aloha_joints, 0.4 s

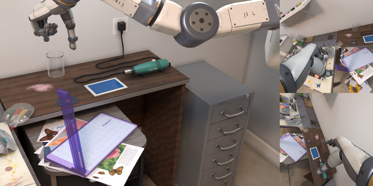R joints 90 35 -61 99 -118 99 -126, 510 -114 535, 0 0 -100, 100 0 0, 96, tips 15 -12 123, 21 106 124, 4 106 125, -13 107 122, -28 104 102. L joints 78 35 -28 45 61 -84 -16, 609 311 478, -4 -17 -98, -97 25 0, 44, tips 15 -6 124, 15 -87 125, 6 -44 74, -10 -40 66, -22 -39 59. Torso joints 664. Camera 211 1093 827, 20 -84 -50, -97 -26 4
[1.361, 0.618, -0.492, 0.781, 1.064, -1.472, -0.276, 0.46, 0.015, -0.006, 0.124, 0.015, -0.087, 0.125, 0.006, -0.044, 0.074, -0.010, -0.040, 0.066, -0.022, -0.039, 0.059, 1.574, 0.618, -1.072, 1.725, -2.068, 1.723, -2.205, 1.00, 0.015, -0.012, 0.123, 0.021, 0.106, 0.124, 0.004, 0.106, 0.125, -0.013, 0.107, 0.122, -0.028, 0.104, 0.102, 0.664]

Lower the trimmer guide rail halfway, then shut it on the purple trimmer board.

[1.353, 0.618, -0.487, 0.785, 1.062, -1.471, -0.276, 0.46, 0.015, -0.006, 0.124, 0.015, -0.087, 0.125, 0.006, -0.044, 0.074, -0.010, -0.040, 0.067, -0.022, -0.039, 0.059, 1.568, 0.620, -1.071, 1.729, -2.071, 1.722, -2.204, 1.00, 0.015, -0.012, 0.123, 0.021, 0.106, 0.124, 0.004, 0.106, 0.125, -0.013, 0.107, 0.122, -0.028, 0.104, 0.102, 0.626]
